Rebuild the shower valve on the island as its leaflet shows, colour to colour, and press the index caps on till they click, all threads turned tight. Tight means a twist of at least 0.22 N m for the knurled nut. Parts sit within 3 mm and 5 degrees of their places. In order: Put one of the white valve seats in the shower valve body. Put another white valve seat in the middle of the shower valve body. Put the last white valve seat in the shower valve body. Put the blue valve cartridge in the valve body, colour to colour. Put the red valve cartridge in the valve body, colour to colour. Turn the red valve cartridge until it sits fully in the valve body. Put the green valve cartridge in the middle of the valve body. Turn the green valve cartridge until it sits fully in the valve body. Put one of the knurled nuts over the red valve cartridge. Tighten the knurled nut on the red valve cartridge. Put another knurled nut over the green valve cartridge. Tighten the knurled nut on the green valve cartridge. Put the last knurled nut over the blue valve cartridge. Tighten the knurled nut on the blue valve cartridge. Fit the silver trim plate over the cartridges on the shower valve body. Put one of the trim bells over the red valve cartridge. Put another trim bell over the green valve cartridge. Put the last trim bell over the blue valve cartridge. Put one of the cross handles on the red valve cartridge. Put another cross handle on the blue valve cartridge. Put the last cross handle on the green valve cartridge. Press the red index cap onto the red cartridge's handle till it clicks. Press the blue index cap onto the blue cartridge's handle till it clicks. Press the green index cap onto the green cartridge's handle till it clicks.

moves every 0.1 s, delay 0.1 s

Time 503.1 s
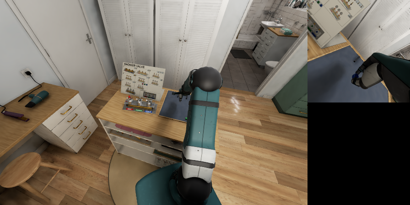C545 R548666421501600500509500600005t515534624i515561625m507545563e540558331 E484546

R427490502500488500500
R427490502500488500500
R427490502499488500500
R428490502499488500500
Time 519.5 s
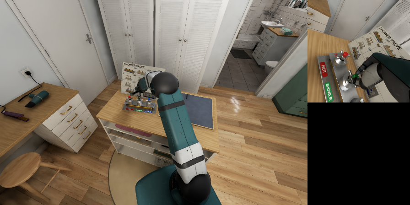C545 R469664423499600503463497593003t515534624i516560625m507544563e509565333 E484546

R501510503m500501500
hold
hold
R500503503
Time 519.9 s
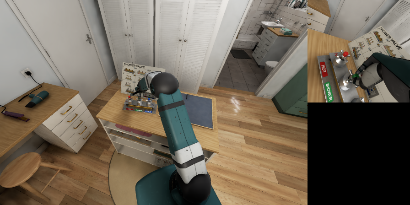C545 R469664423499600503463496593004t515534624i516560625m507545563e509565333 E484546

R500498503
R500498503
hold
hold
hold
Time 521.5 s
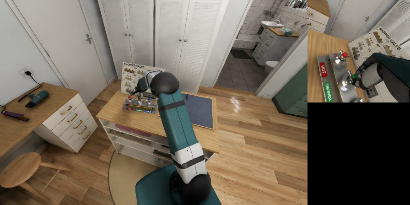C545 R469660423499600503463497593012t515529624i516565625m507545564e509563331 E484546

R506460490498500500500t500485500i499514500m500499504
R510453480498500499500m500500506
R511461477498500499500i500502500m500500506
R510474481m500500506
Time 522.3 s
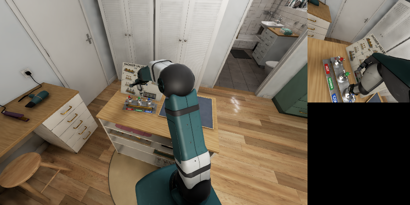C545 R474638412500600500463500593033t515514624i515579625m507544574e515549317 E484546

hold
hold
hold
hold
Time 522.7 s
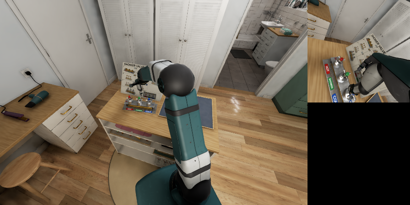C545 R474638412500600500464500593033t515514624i515579625m507544574e515549317 E484546

hold
hold
hold
hold
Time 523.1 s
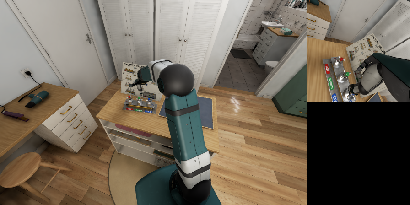C545 R474638412500600500464500593033t515514624i515579625m507544574e515549317 E484546

hold
hold
hold
hold
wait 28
done
